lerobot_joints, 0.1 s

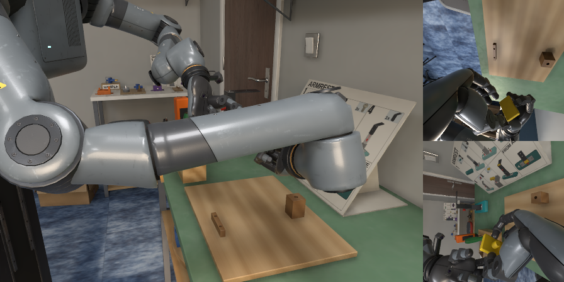R joints 27 29 -12 76 108 -97 45, 508 -102 216, -70 70 14, 47 60 -65, 14, tips 18 25 108, 26 66 109, 6 45 64, -14 43 57. L joints 57 55 -85 129 27 -31 -98, 476 -81 235, 70 -71 -13, 44 27 86, 32, tips 17 -23 124, 26 -71 125, 6 -71 125, -13 -40 67. Torso joints 770. Camera 405 -678 400, 4 95 -32, 100 -4 -1
{"right_j1.pos": 27.3, "right_j2.pos": 29.0, "right_j3.pos": -12.0, "right_j4.pos": 75.9, "right_j5.pos": 108.0, "right_j6.pos": -97.0, "right_j7.pos": 44.7, "right_grip.pos": 15, "right_thumb_x.pos": 18.1, "right_thumb_y.pos": 24.8, "right_thumb_z.pos": 107.6, "right_index_x.pos": 25.7, "right_index_y.pos": 66.4, "right_index_z.pos": 109.2, "right_middle_x.pos": 5.6, "right_middle_y.pos": 44.7, "right_middle_z.pos": 63.6, "right_ring_x.pos": -13.6, "right_ring_y.pos": 42.8, "right_ring_z.pos": 56.7, "left_j1.pos": 57.0, "left_j2.pos": 55.2, "left_j3.pos": -85.4, "left_j4.pos": 129.2, "left_j5.pos": 27.3, "left_j6.pos": -31.2, "left_j7.pos": -98.3, "left_grip.pos": 33, "left_thumb_x.pos": 16.8, "left_thumb_y.pos": -22.6, "left_thumb_z.pos": 123.7, "left_index_x.pos": 25.7, "left_index_y.pos": -70.6, "left_index_z.pos": 125.1, "left_middle_x.pos": 5.6, "left_middle_y.pos": -70.8, "left_middle_z.pos": 124.6, "left_ring_x.pos": -13.1, "left_ring_y.pos": -40.3, "left_ring_z.pos": 66.6, "t1.pos": 769.7}

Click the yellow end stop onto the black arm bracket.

{"right_j1.pos": 27.3, "right_j2.pos": 29.0, "right_j3.pos": -12.1, "right_j4.pos": 75.9, "right_j5.pos": 108.0, "right_j6.pos": -97.0, "right_j7.pos": 44.6, "right_grip.pos": 0, "right_thumb_x.pos": 18.9, "right_thumb_y.pos": 32.5, "right_thumb_z.pos": 104.9, "right_index_x.pos": 24.7, "right_index_y.pos": 56.0, "right_index_z.pos": 104.6, "right_middle_x.pos": 5.6, "right_middle_y.pos": 44.8, "right_middle_z.pos": 63.6, "right_ring_x.pos": -13.4, "right_ring_y.pos": 42.4, "right_ring_z.pos": 56.7, "left_j1.pos": 57.2, "left_j2.pos": 55.0, "left_j3.pos": -85.5, "left_j4.pos": 128.6, "left_j5.pos": 27.5, "left_j6.pos": -30.8, "left_j7.pos": -98.5, "left_grip.pos": 33, "left_thumb_x.pos": 16.9, "left_thumb_y.pos": -22.2, "left_thumb_z.pos": 123.8, "left_index_x.pos": 25.7, "left_index_y.pos": -70.6, "left_index_z.pos": 125.2, "left_middle_x.pos": 5.6, "left_middle_y.pos": -71.0, "left_middle_z.pos": 124.6, "left_ring_x.pos": -13.3, "left_ring_y.pos": -40.6, "left_ring_z.pos": 66.1, "t1.pos": 769.7}
